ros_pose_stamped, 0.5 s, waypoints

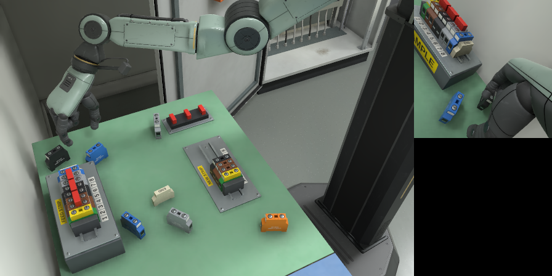R 749 -288 82, 0 0 -100, 94 33 0, 37, tips 19 17 149, 19 95 150, 8 52 90, -14 49 80. Base. Camera 821 487 794, -34 -61 -72, -87 49 0
pose: {position: {x: 0.7491, y: -0.2884, z: 0.0820}, orientation: {x: 0.577, y: 0.817, z: 0.000, w: 0.000}}
gripper: {position: 0.0373}
thumb: {thumb_x: 0.0194, thumb_y: 0.0171, thumb_z: 0.1485}
index: {index_x: 0.0192, index_y: 0.0947, index_z: 0.1500}
middle: {middle_x: 0.0081, middle_y: 0.0522, middle_z: 0.0896}
ring: {ring_x: -0.0138, ring_y: 0.0486, ring_z: 0.0796}
base: {forward: 0.0000, left: 0.0000, turn_left: 0.000}

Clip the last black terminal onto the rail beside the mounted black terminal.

pose: {position: {x: 0.7509, y: -0.2884, z: 0.0802}, orientation: {x: 0.577, y: 0.817, z: -0.002, w: -0.002}}
gripper: {position: 0.0374}
thumb: {thumb_x: 0.0195, thumb_y: 0.0169, thumb_z: 0.1492}
middle: {middle_x: 0.0081, middle_y: 0.0522, middle_z: 0.0897}
ring: {ring_x: -0.0138, ring_y: 0.0486, ring_z: 0.0797}
base: {forward: 0.0751, left: -0.0001, turn_left: -0.001}
